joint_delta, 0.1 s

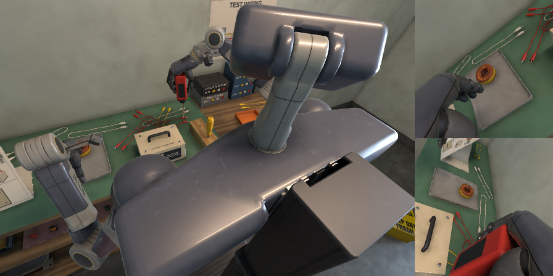R joints 28 85 -56 81 90 -83 -16, 529 -42 316, 2 6 -100, 40 91 6, 36, tips 18 12 124, 26 63 126, 5 64 126, -12 54 122, -28 56 109. L joints 65 41 -28 120 45 -115 -3, 393 369 218, 0 0 -100, -100 0 0, 96, tips 15 12 123, 21 -106 124, 4 -106 125, -12 -107 122, -28 -105 102. Torso joints 531. Base. Camera -118 230 789, 57 -38 -73, -48 -87 8

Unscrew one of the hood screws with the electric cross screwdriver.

R496520469530454537622485t503535491i495476490m500485493 L499502501500502499501500t500500500i500500500m500500500r500500500l500500500 T499 B500500500
